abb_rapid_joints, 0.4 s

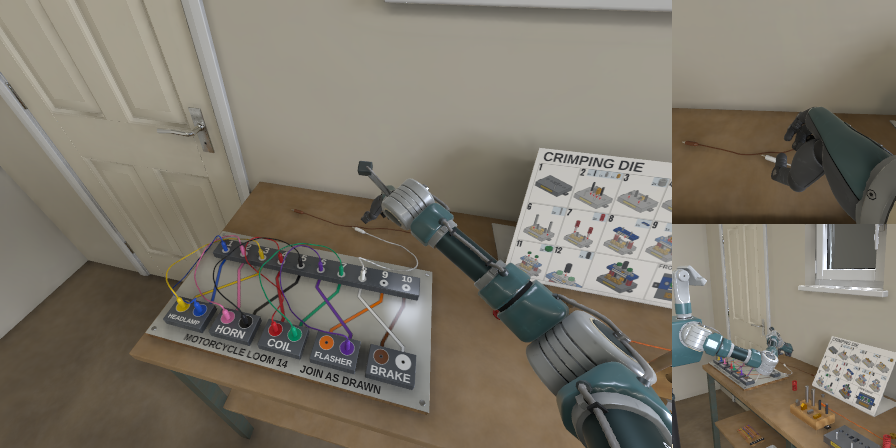R joints 60 18 -63 81 29 -61 87, 692 72 938, 17 52 -84, 95 -30 0, 11, tips 18 29 106, 17 66 108, 6 43 74, -10 40 66, -21 39 59. Torso joints 704. Base. Camera 135 18 1430, 70 18 -69, 24 -97 0
MoveAbsJ [60.0,17.8,-63.0,81.0,29.1,-61.5,87.4], vmax, fine, tool0;
g_MoveTo 10.7;
Set_thumb [17.5,28.7,106.4];
Set_index [17.4,65.6,107.9];
Set_middle [6.0,43.1,73.9];
Set_ring [-9.9,40.0,65.9];
Set_little [-21.2,39.2,59.2];
Set_torso [704.2];
Set_base [0.0,0.0,0.0];

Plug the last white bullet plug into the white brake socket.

MoveAbsJ [56.1,17.0,-64.5,77.3,25.4,-55.7,88.3], vmax, fine, tool0;
Set_thumb [17.4,28.8,106.6];
Set_index [17.3,65.2,107.9];
Set_middle [5.7,43.6,73.9];
Set_ring [-9.9,40.0,65.4];
Set_little [-21.6,39.2,58.6];
Set_torso [705.0];
Set_base [-0.1,-0.1,0.0];
